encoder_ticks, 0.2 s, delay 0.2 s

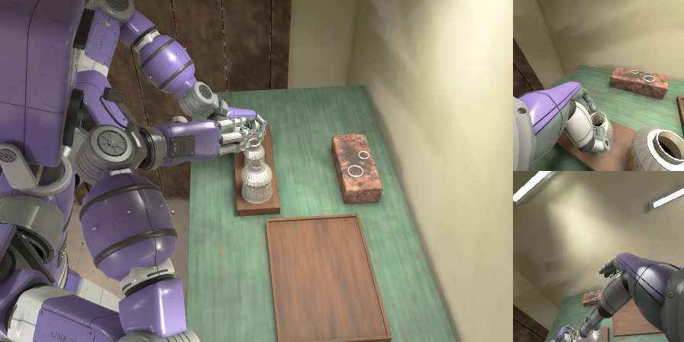R joints 121 27 -50 136 -117 86 -48, 359 91 491, 8 87 -49, 100 -7 4, 96, tips 15 -12 123, 21 106 124, 4 106 125, -13 107 122. L joints 36 110 -52 126 15 -35 144, 405 444 110, 36 -28 -89, -60 -80 0, 19, tips 18 -23 106, 17 -71 107, 6 -44 67, -10 -41 60. Torso joints 445. Base. Camera 495 -559 1060, -6 69 -72, 100 8 -1
3419,2354,1480,3599,718,3024,1503,96,15,-12,123,21,106,124,4,106,125,-13,107,122,2458,3295,1460,3480,2218,1655,3689,19,18,-23,106,17,-71,107,6,-44,67,-10,-41,60,445,0,0,2048

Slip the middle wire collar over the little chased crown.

3419,2354,1480,3599,718,3024,1503,96,15,-12,123,21,106,124,4,106,125,-13,107,122,2460,3271,1447,3469,2195,1647,3694,16,18,-26,106,17,-68,107,6,-44,68,-10,-41,60,445,0,0,2048
